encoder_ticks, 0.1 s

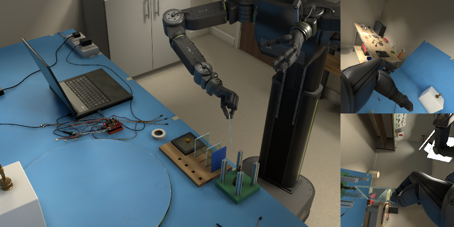R joints 79 47 -103 113 -9 6 26, 486 9 275, 66 53 -53, -47 84 26, 0, tips 13 31 104, 14 42 105, 5 37 53, -8 35 47, -18 35 43. L joints -38 128 66 135 55 -72 173, 503 129 572, 71 -61 -36, -61 -78 12, 81, tips 13 10 103, 18 -89 104, 3 -89 105, -11 -90 102, -24 -88 86. Torso joints 783. Base. Camera 1505 604 1142, -61 -53 -59, -65 76 0
2952,2580,872,3331,1941,2118,2341,0,13,31,104,14,42,105,5,37,53,-8,35,47,-18,35,43,1620,3504,2801,3581,2675,1231,4012,81,13,10,103,18,-89,104,3,-89,105,-11,-90,102,-24,-88,86,783,0,0,2048

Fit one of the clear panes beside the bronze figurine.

3087,2487,752,3260,1932,2212,2389,0,15,42,101,15,37,103,5,38,52,-8,35,47,-18,35,43,1620,3503,2802,3582,2675,1231,4011,81,13,10,103,18,-89,104,3,-89,105,-11,-90,102,-24,-88,86,783,0,0,2048
